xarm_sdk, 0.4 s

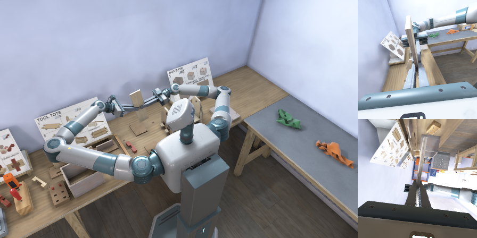R 559 -3 1249, 4 99 -15, -100 4 0, 8. L 561 32 1249, -3 -90 -44, -100 3 0, 8. Base. Camera -550 476 2342, 57 -40 -71, -55 -83 3
right.set_servo_cartesian([559.4, -3.0, 1249.4, -179.2, 81.3, -91.3])
right.set_gripper_position(55)
left.set_servo_cartesian([560.6, 31.6, 1248.6, -179.5, -63.7, -92.3])
left.set_gripper_position(55)
base.move(0.0, 0.0, 0.0)

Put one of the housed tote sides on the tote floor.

right.set_servo_cartesian([559.3, -3.0, 1249.4, -178.9, 81.3, -91.1])
right.set_gripper_position(0)
left.set_servo_cartesian([560.3, 31.4, 1248.9, -179.5, -63.8, -92.3])
left.set_gripper_position(161)
base.move(0.0, 0.1, 0.0)
